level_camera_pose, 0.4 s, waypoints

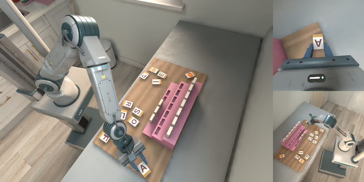R -59 689 75, 36 82 -45, -79 1 -61, 35. Base. Camera 718, -9 83 55, 99 11 0
R485672269536582455421501439035 B500500500

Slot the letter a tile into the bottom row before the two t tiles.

R485668269536582455421501439026
